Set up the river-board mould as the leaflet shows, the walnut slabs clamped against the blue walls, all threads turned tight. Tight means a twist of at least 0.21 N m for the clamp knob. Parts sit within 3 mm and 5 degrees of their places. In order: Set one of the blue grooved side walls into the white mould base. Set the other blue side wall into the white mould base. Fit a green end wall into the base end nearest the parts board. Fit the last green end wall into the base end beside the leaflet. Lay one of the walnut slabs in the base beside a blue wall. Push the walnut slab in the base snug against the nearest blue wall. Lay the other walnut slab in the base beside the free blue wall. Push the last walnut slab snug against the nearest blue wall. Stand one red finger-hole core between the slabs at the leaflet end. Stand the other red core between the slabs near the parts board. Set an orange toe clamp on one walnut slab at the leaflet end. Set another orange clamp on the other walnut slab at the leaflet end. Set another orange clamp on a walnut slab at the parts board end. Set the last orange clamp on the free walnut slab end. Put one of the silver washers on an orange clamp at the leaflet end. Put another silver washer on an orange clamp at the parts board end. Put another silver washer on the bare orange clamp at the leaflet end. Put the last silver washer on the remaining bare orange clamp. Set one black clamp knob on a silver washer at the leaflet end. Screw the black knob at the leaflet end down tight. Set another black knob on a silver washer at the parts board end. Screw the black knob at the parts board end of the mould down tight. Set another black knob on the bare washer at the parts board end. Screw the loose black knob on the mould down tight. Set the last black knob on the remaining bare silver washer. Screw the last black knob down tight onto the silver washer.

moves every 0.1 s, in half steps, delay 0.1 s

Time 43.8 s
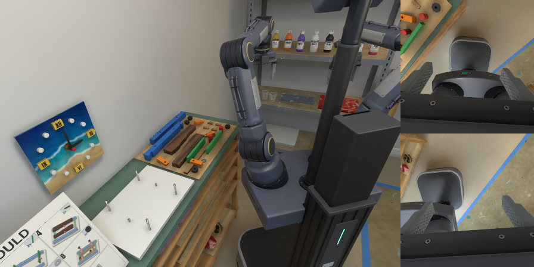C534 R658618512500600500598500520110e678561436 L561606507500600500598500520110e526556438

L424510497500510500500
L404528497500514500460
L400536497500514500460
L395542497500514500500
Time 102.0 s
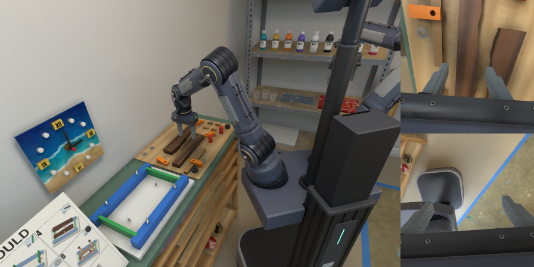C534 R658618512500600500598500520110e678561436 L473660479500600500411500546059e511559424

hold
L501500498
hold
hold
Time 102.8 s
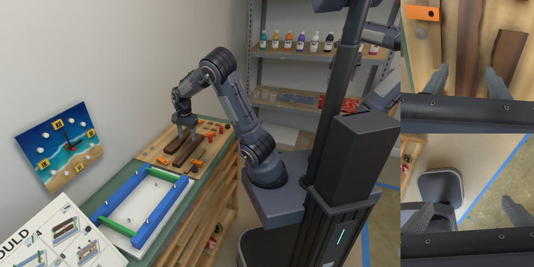C534 R658618512500600500598500520110e678561436 L473663478500600500411500546059e510560425

L500552500
L500552500
L501544498
L501536498
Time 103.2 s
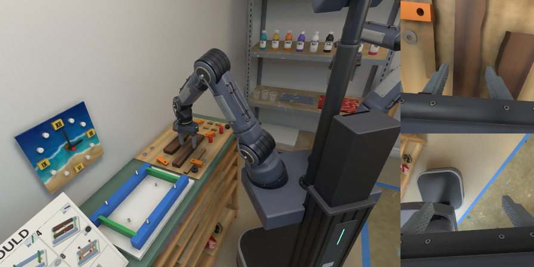C534 R658618512500600500598500520110e678561436 L473674479500600499411500546059e506562431

L501524498
L501514498
hold
hold
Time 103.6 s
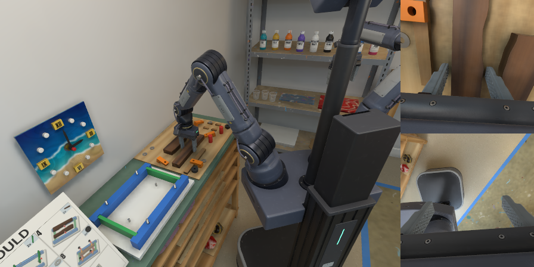C534 R658618512500600500598500520110e678561436 L473679479500600500411500546059e503564434

hold
L501500498500500500460
L501500498500500500460
L501500498500500500460
L501498498500500500460
L501498498500500500490
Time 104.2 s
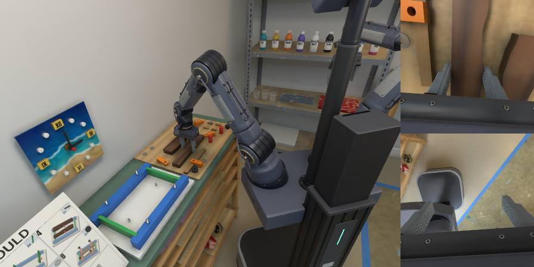C534 R658618512500600500598500520110e678561436 L473679478500600500411500546048e503564434

L501498498500500500490
L500498500500500500490
hold
hold
L501498498
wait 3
L499484497
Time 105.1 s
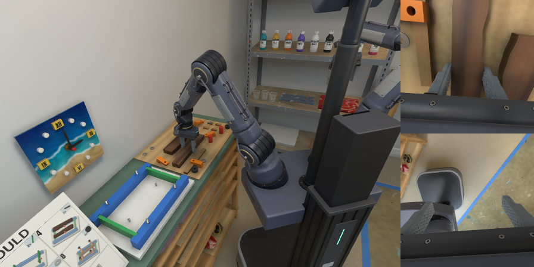C534 R658618512500600500598500520110e678561436 L473679479500600499411500546048e503564434

L498468495
L495446482
L489430462
L477436432
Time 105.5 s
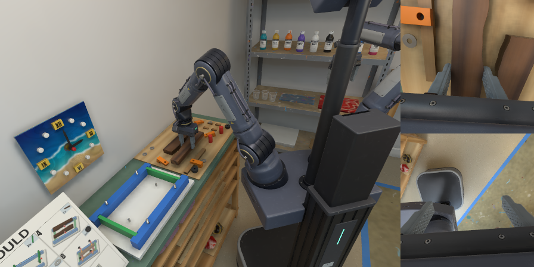C534 R658618512500600500598500520110e678561436 L472672476500600499412500547048e506562431

L468458409
L462474398
L463480396
L462482393
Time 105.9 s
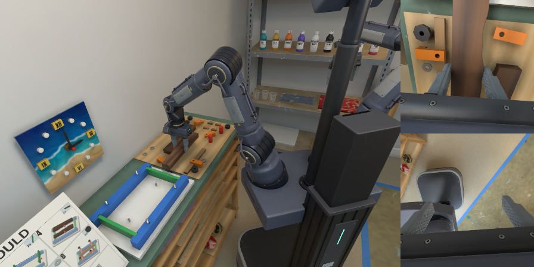C534 R658618512500600500598500520110e678561436 L466663458500600500411500546048e514558419

L463482392
L462480393
L460480393
L461482395500498500500
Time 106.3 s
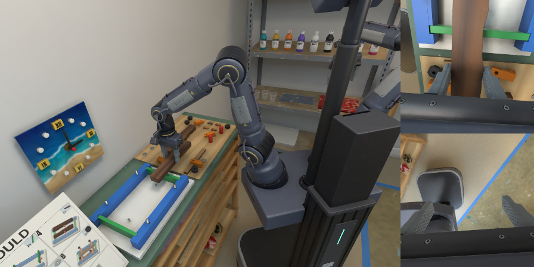C534 R658618512500600500598500520110e678561436 L458660436500600500411500546048e519557415

L463482396
L463482396
L460482393
L461488395
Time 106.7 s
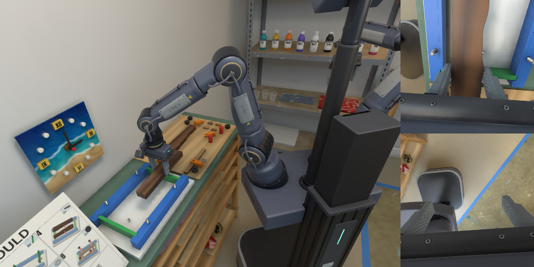C534 R658618512500600500598500520110e678561436 L450656414500600500411500546048e517557417

L465498401497500501500
L474522424
L483542448
L492544474
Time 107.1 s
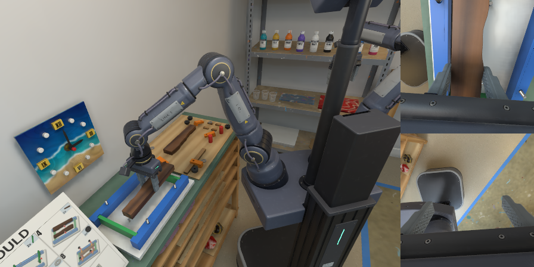C534 R658618512500600500598500520110e678561436 L444658396500600499411500546048e508561421

L497530492
L502514501
hold
hold
